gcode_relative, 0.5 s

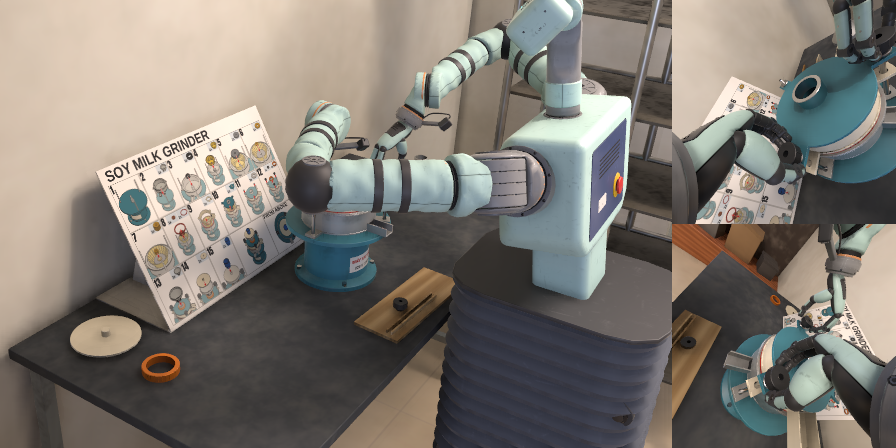R 427 -55 263, 0 -2 -100, 48 87 -2, 33, tips 9 15 104, 20 61 105, 5 61 105. L 518 101 264, -1 0 -100, -77 63 1, 34, tips 14 -16 104, 20 -62 105, 5 -62 105. Base. Camera -315 1410 978, 45 -76 -46, -85 -53 5

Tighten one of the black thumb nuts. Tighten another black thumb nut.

T1 G91 G1 X0.5 Y0.4 Z0.4 A0.3 B0.0 C36.3 S24.2
T1 M100 (thumb) 1.7 0.6 0.2
T1 M100 (index) -0.9 -5.0 -0.9
T1 M100 (middle) 0.0 -10.4 -0.5
T2 G91 G1 X1.8 Y1.0 Z-0.3 A0.2 B-0.4 C36.6 S12.3
T2 M100 (thumb) -0.3 -7.0 -0.9
T2 M100 (index) 0.3 6.6 -0.9
T2 M100 (middle) 0.6 3.6 -0.5
